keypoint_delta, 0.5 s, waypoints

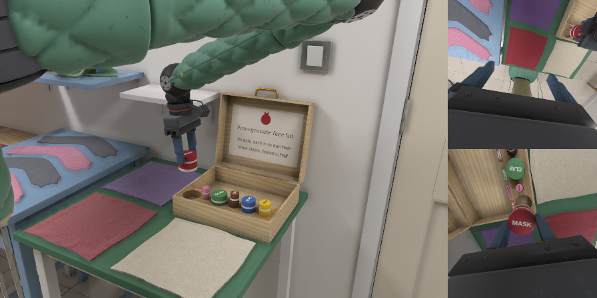R -100 399 969, 10 99 -5, -46 0 -89, 51. L -357 154 965, 0 100 0, 89 0 -46, 110. Base. Camera 1337, 0 37 93, 100 -1 0

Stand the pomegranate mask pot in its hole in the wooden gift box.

R510568488497500494503500506 L500499501499501498501501500 B500500500
